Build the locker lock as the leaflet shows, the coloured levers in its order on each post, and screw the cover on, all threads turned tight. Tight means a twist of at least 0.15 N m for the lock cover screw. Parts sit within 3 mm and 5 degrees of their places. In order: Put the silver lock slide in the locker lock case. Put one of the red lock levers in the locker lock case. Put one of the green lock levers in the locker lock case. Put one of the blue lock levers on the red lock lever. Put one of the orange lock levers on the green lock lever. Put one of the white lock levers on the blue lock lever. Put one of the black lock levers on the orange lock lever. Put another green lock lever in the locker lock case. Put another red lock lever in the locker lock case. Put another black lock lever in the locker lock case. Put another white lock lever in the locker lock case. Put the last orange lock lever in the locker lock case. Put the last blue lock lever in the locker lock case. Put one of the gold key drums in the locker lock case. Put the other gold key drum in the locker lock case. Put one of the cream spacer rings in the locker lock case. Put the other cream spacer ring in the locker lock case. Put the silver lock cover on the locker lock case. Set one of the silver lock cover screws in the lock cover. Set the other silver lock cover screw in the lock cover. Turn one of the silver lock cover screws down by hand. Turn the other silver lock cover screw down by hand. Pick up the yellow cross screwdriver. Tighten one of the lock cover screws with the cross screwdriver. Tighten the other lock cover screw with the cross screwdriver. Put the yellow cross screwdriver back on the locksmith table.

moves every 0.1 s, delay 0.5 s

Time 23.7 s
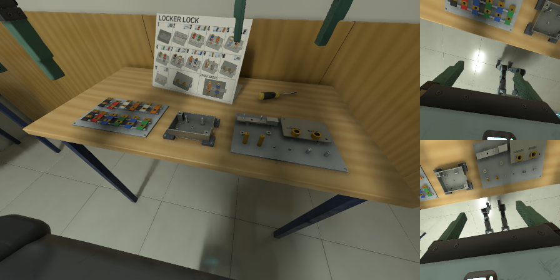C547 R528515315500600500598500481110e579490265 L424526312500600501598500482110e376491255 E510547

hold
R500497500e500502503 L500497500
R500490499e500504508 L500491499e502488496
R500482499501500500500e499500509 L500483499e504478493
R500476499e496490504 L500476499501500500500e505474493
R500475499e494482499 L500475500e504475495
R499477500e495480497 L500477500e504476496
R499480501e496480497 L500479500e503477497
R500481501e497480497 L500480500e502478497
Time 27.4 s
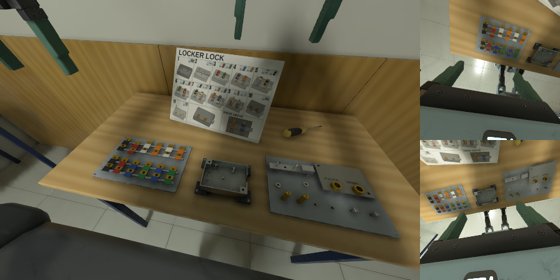C547 R530515321500600500598500481110e578496271 L425527318500600500598500482110e382487255 E510547

hold
hold
hold
hold
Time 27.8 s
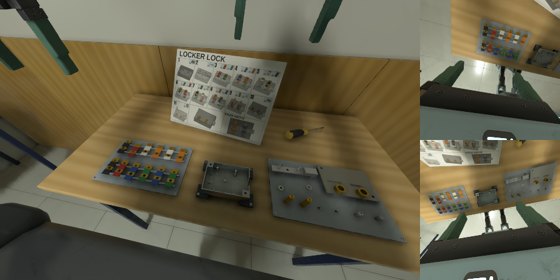C547 R530515321500600500598500481110e577496273 L425527318500600501598500482110e381487257 E510547

E492494
E474482
E458471
E458470
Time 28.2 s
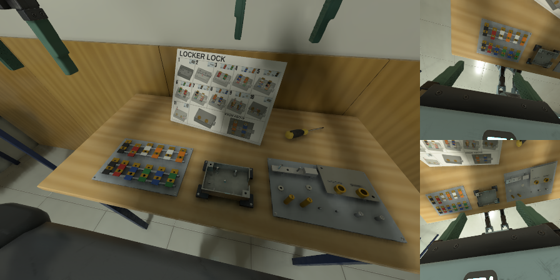C547 R530515321500600500598500481110e577496272 L425527318500600501598500482110e381487257 E510547

hold
hold
hold
hold
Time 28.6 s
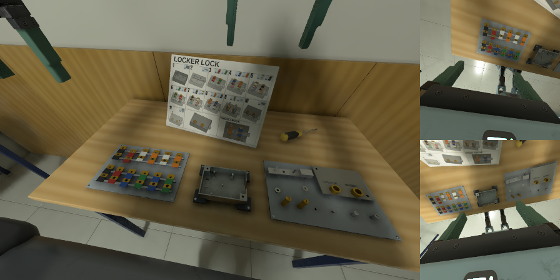C545 R524516322500600500599500486110e575497276 L420528313500600501599500488110e380488250 E507545

hold
hold
hold
hold
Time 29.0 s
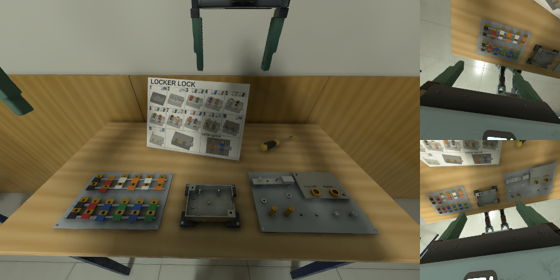C540 R513518323500600500600500499110e569499284 L410529302500600501600500500110e379490234 E500540

R499500500500500501500
R497501499500500502500
R494501499499500504500
R491501498499500505500e502500500
R488501497498500507500e503499499
R486501496498500509500e504500500
R484501495497500510500e505502500
R481500494497500512500e505502501
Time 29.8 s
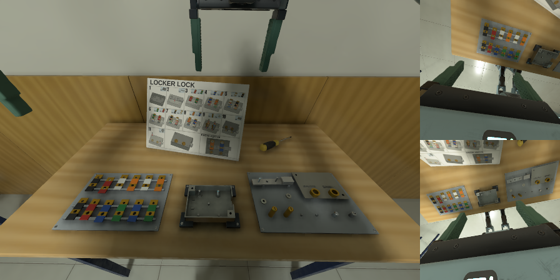C540 R512518323499600500600501499110e569499284 L410529302500600501600500500110e379490234 E500540

R478498493496500514500e506502501
R477497491495501515500e506502501
R476495490493502516500e506502501
R474492489492503517500e508503500
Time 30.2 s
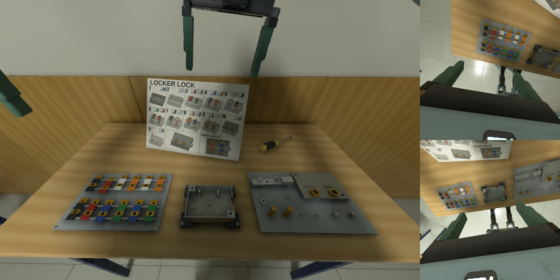C540 R507519322488599498599512498110e570499284 L410530302500600501600500500110e379490234 E500540

R473488488491504519500e509503501
R474485487490504520500e510504501
R474481487488505521500e510504501
R474477488486506521500e510505501
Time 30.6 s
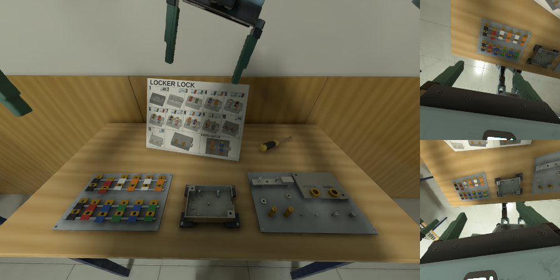C540 R498518319469595492595531497110e572500285 L410529302500600501600500500110e379490234 E500540

R476473490484508521500e510504501
R479469492483509522500e511504501
R482467495481509522500e512505500
R485464499478510522500e512505500
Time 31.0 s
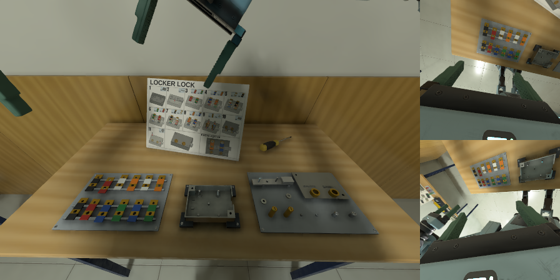C540 R485512313440578482580558484110e577501285 L410529302500600501600500500110e379490234 E500540

R489463503476512521500e513506500
R494463509475513521500e513506500
R498464515473513520500e512507500
R502467521472514519500e512506500
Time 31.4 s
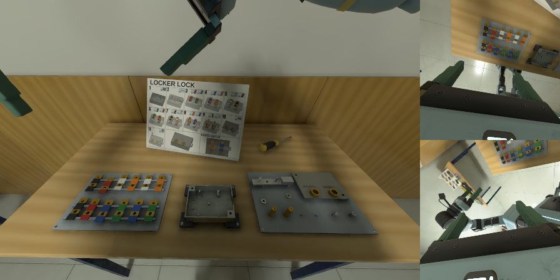C540 R476501310419553476559572463110e580503285 L410529302500600501600500500110e379490234 E500540

R506472527470515518500e512506500
R511478533468516517500e513506499
R514486537467516516500e512506499
R517494540466516514500
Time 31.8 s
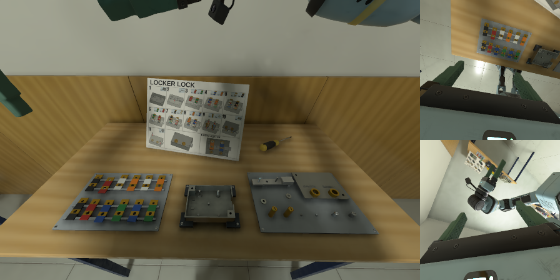C540 R471485311403516480525567431110e585504285 L410529302500600500600500500110e379490234 E500540

R520504542464517512500
R524514543464517511500
R526524541464517509500e512506498
R527534537464518507500e512507498
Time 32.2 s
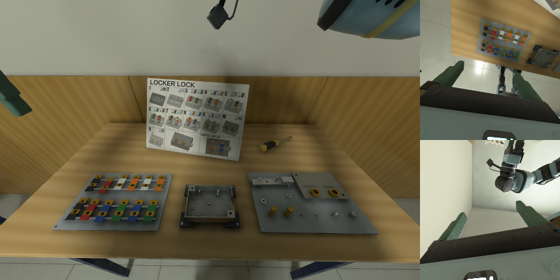C540 R474472324402481507489525404110e592507284 L410529302500600501600500500110e379490234 E500540

R527543532464518505500e511507498
R529550526463517504500e511506497
R530555519464517502500e511504496
R531560511465517500500e511504496
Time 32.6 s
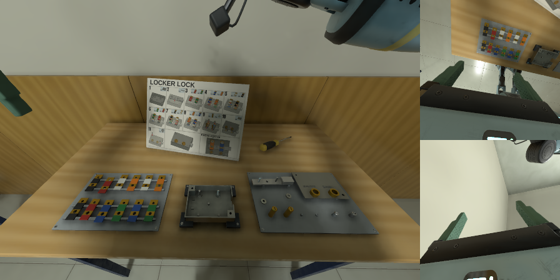C540 R482474340411476538467476409110e596509284 L410529302500600501600500500110e379490234 E500540

R533560504465517499500e511504496
R535559498466517499500e509505497
R539555494468518498500e510505496
R541551490469519497500e511505495
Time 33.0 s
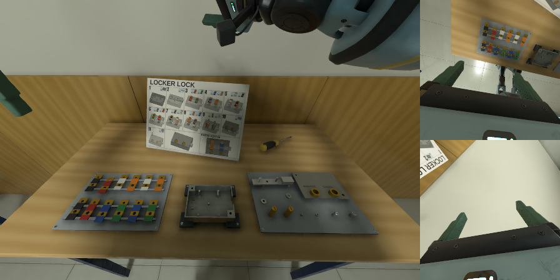C540 R496495355429502570451426453110e602513282 L410529302500600501600500500110e379490234 E500540

R543544488471519498500
R544539485472519498500
R543533483474519498500
R541528482476518498500
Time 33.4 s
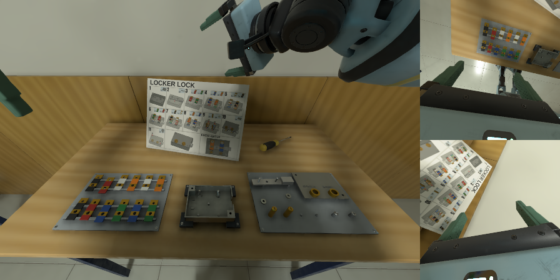C540 R509518357445536576447415502110e606515281 L410530302500600501600500500110e379490234 E500540

R539524480477517497500e509507496
R536520478478516497500
R533517477480515497500
R530513477482514496500
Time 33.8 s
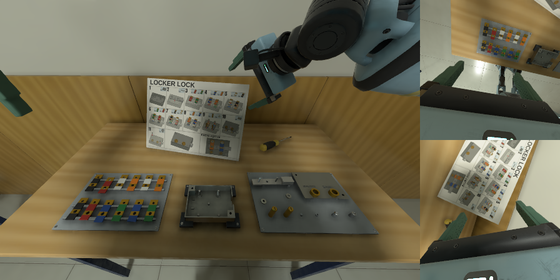C540 R528539351467569564453429552110e611517278 L410529302500600501600500500110e379490234 E500540

R527510477484512496500
R524508479485510497500
R521506481487509497500
R518505482488508497500e504504498
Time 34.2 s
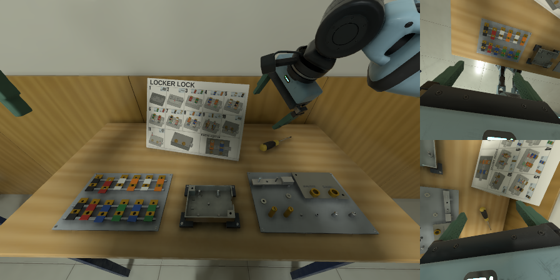C540 R544550341483589542469454584110e615519276 L410529302500600501600500500110e379490234 E500540

R515503484490506497500e503504499
R512502487492505497500e503502498
R510501489493504498500e502502499
R507501491495503499500
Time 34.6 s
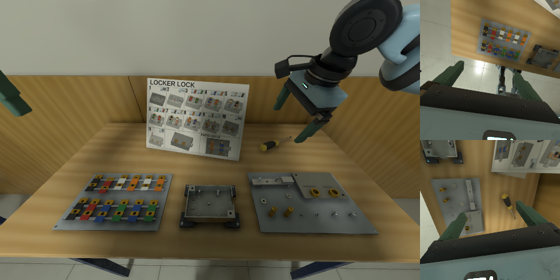C540 R556555331493598521485478596110e619520273 L410529302500600501600500500110e379490234 E500540

R505501495497502499500
R502500497498501499500
hold
R500500500
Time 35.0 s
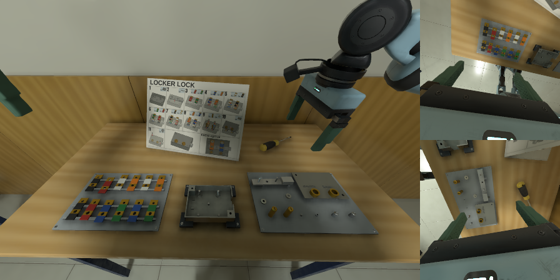C540 R564557323499600505495495600110e621522272 L410529302500600501600500500110e379490234 E500540

hold
hold
hold
L499500500
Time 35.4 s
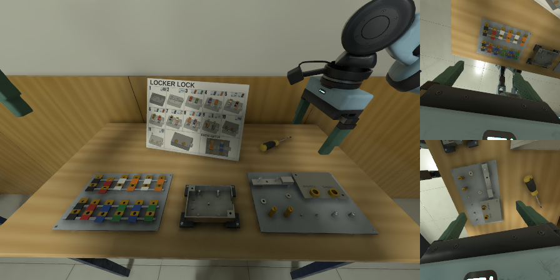C540 R565557321500600500497500600110e621522272 L410530302500600501600500500110e379490234 E500540

L497500499500499500500
L493500497501498500500
L490499495501497500500
L488499494501496499500e496502490
L486500494501495499500e495503488
L483501492501495499500e493505487
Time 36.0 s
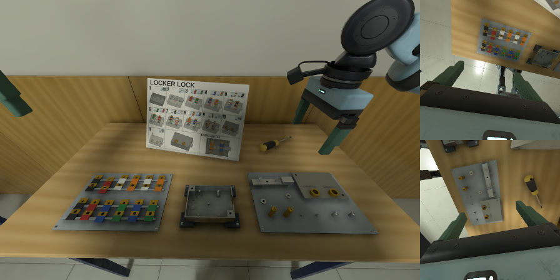C540 R565557321500600500497500600110e621522272 L410530302500600501600500500110e378490234 E500540

L481501490501494499500e492507485
L480502489501493498500e491509484
L479504488501493498500e490511483
L478505487501494498500e489513483
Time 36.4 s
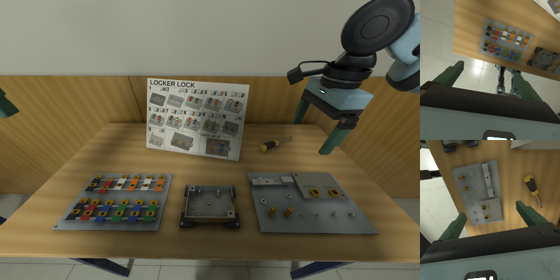C540 R565557321500600500497500600110e621522272 L406529300501600502600499505110e377491230 E500540

L478507487501493497500e488515482
L479509487501493497500e488517483
L480511486500493496500e488519483
L482514486500494495500e488522485
